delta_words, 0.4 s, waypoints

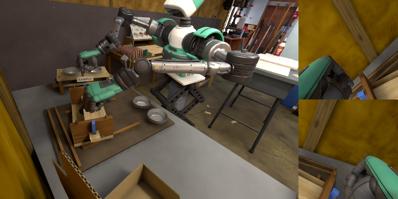R -290 316 677, -20 96 -21, -88 -27 -39, 0, tips 24 46 83, 17 52 126, 6 44 79, -10 40 68, -23 38 62. L -157 312 391, -29 96 -2, 86 27 43, 0, tips 21 -44 80, 17 -48 125, 6 -43 74, -10 -40 66, -22 -39 60. Base. Camera 502, 6 53 84, 99 -11 0

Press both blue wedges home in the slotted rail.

R down 16 near 1t497498497i501496499m500500496r500500498l501501498 L right 1 down 18t500500501i500500500m500500500r500500500l500500500 B500500500
